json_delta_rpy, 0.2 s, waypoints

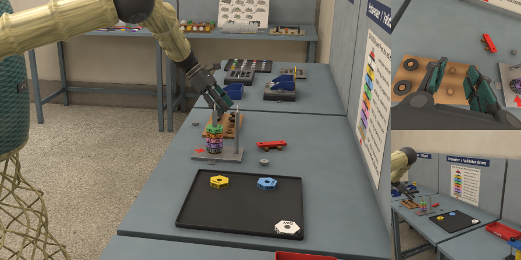R 785 288 85, 64 -17 -75, -25 -97 1, 48. Base. Camera 799 -1257 591, -7 93 -36, 100 7 -1

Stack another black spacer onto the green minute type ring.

{"arm": {"position": {"x": 22.4, "y": 36.7, "z": -10.0}, "rotation": {"roll": 0.5, "pitch": -0.5, "yaw": 6.0}}, "base": {"forward": -0.1, "left": 0.0, "turn_left": 0.0}}
